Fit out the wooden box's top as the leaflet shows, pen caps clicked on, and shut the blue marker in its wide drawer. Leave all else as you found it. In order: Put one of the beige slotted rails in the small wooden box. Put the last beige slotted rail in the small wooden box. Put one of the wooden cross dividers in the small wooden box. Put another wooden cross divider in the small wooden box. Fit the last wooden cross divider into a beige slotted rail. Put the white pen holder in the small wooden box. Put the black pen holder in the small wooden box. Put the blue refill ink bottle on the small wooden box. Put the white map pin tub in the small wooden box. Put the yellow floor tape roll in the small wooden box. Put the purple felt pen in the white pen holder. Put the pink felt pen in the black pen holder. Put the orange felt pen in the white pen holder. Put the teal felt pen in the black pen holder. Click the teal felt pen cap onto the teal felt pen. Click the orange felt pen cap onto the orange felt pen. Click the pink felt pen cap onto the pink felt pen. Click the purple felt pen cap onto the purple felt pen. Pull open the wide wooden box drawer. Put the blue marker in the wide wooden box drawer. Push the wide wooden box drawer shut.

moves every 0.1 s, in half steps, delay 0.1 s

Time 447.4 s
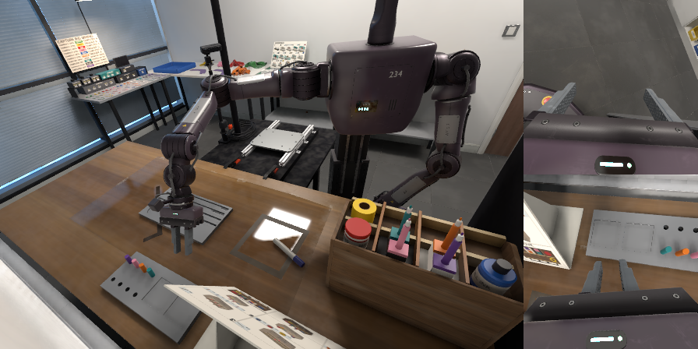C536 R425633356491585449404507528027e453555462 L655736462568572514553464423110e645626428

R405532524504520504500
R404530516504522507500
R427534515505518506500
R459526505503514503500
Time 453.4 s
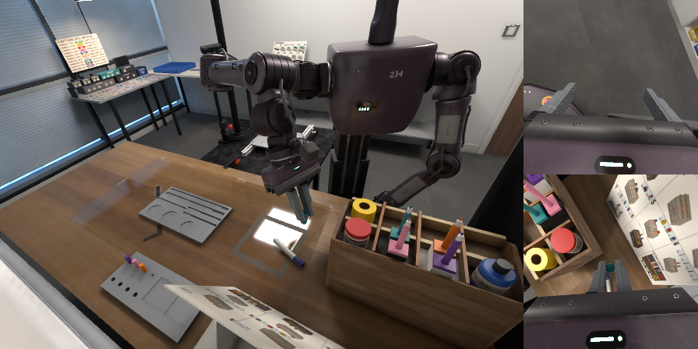C536 R514588343525592470419502441013e464532430 L655736462568572514553464423110e645626428

R602448508496472496500
R603450507493472495500
R605456505492472494500
R600470504492472494500
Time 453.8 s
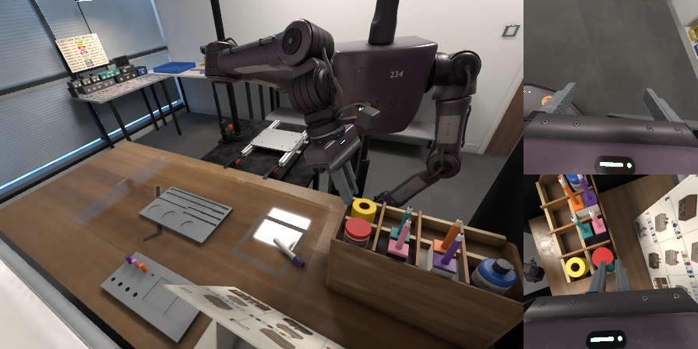C536 R536577344534590472433502425013e470526423 L655736462568572514553464423110e645626428

R591486499493474495500e533486468
R565502498496480496500
R537510496496488496500
R514508498
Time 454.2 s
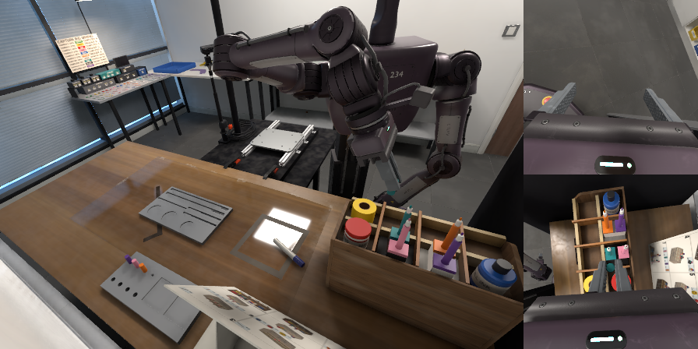C536 R555574343542588476449501414013e477523416 L655736462568572514553464423110e645626428

R501502501
hold
hold
hold
